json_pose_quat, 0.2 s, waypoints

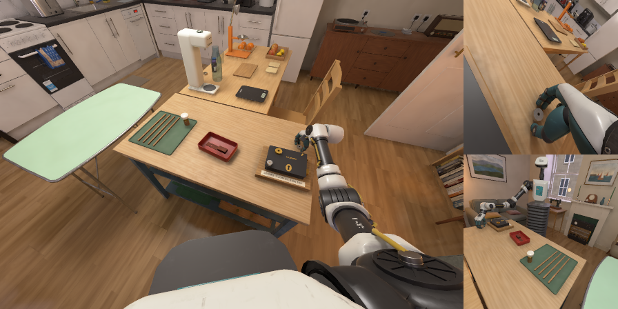R 578 -472 777, 0 0 -100, 100 1 0, 38, tips 14 20 124, 24 73 125, 6 73 125, -10 40 66, -22 39 60. Base. Head -9 50. Camera 90 -16 1424, 60 -9 -80, -15 -99 0
{"arm": {"position": [0.578, -0.472, 0.777], "rotation": [0.000, 0.704, 0.710, -0.002], "gripper": 0.038, "thumb": [0.014, 0.020, 0.124], "index": [0.024, 0.073, 0.125], "middle": [0.006, 0.073, 0.125], "ring": [-0.010, 0.040, 0.066], "little": [-0.022, 0.039, 0.060]}, "base": [0.000, 0.000, 0.000], "head": [-0.151, 0.872]}

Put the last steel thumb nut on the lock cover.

{"arm": {"position": [0.578, -0.472, 0.776], "gripper": 0.032, "thumb": [0.015, 0.024, 0.124], "index": [0.023, 0.068, 0.125], "middle": [0.006, 0.069, 0.125], "ring": [-0.010, 0.040, 0.065], "little": [-0.021, 0.039, 0.060]}}
